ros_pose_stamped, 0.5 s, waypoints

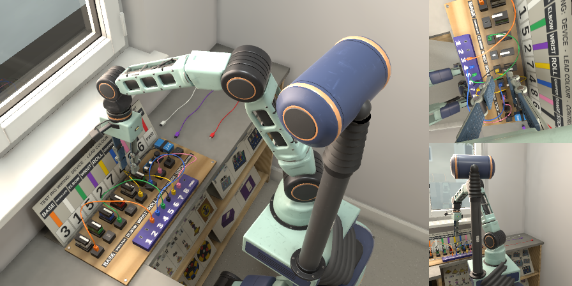R 473 199 174, -5 7 -100, 98 17 -4, 29. Base. Camera -216 727 1187, 40 -54 -74, -81 -59 0
pose: {position: {x: 0.4732, y: 0.1992, z: 0.1735}, orientation: {x: -0.644, y: -0.764, z: -0.011, w: 0.043}}
gripper: {position: 0.0290}
base: {forward: 0.0000, left: 0.0000, turn_left: 0.000}

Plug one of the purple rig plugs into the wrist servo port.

pose: {position: {x: 0.5198, y: 0.0083, z: 0.1726}, orientation: {x: -0.601, y: -0.744, z: -0.166, w: 0.240}}
base: {forward: 0.0000, left: -0.0001, turn_left: 0.000}
